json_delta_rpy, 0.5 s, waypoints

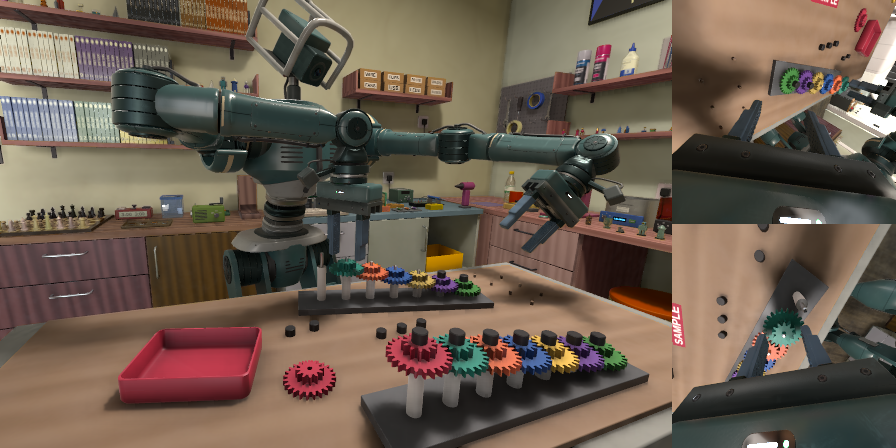R 427 -118 113, 0 1 -100, -96 -27 0, 46. L 585 181 136, -33 -59 -74, -38 -64 67, 60. Base. Camera 864 -470 278, -78 59 -20, 60 80 2

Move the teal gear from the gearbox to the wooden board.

{"right": {"position": {"x": -0.1, "y": 0.1, "z": -17.8}, "rotation": {"roll": 0.2, "pitch": 0.0, "yaw": -0.1}, "grip": 0.43}, "left": {"position": {"x": -0.1, "y": -1.0, "z": -0.4}, "rotation": {"roll": 0.3, "pitch": -0.4, "yaw": 0.0}}, "base": {"forward": -0.6, "left": -0.3, "turn_left": 0.0}}
